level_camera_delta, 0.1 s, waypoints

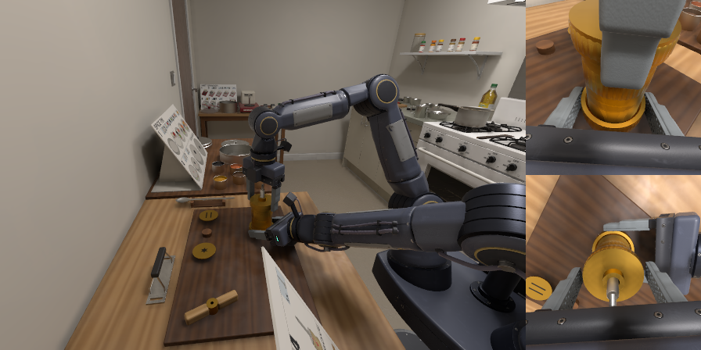R 8 365 600, 0 100 0, 75 0 -66, 77. L 10 455 598, -69 43 59, 65 0 76, 73. Base. Camera 1323, 1 43 90, 100 -2 0

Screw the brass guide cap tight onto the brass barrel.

R500499500500423500500 L500500500499500500490 B500500500
